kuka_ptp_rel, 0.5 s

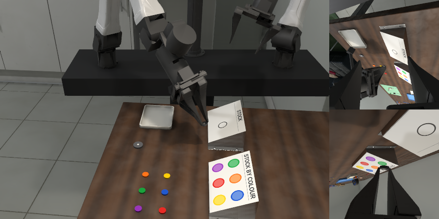R joints 37 17 124 -15 90 22, 424 -4 79, 64 49 -60, -38 87 30, 14. L joints 41 -30 127 52 86 28, 212 125 191, 34 -39 -85, 29 91 -30, 75. Camera 1092 -85 539, -84 -2 -54, -2 100 -1

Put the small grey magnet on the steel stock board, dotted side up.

R: PTP_REL {A1 12.50, A2 1.85, A3 1.36, A4 -2.03, A5 17.07, A6 24.44}
R: GRIP(10.7)
